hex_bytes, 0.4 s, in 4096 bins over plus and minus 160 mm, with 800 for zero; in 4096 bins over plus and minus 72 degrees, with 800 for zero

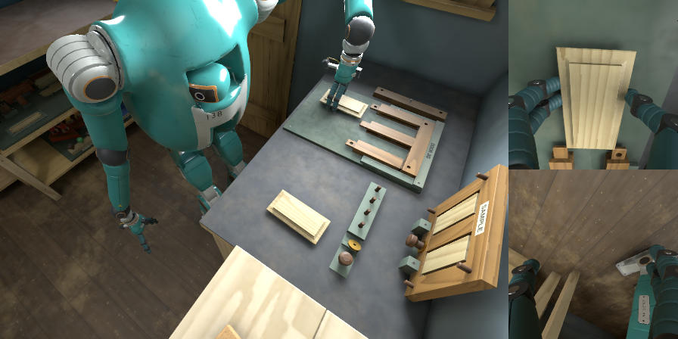R -497 1104 366, 20 97 -13, -13 16 98, 126, tips 0 -75 146, 12 74 147, -12 74 147. L 291 576 684, 2 100 0, 57 -1 82, 72, tips 0 45 145, 12 -43 146, -12 -43 146. Base. Camera 1461, -1 83 55, 100 1 0

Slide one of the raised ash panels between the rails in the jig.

8008008008008008000008008008008008008008008008007B47EF84D8047EF7FE8CA800800800800800800800800800800800800
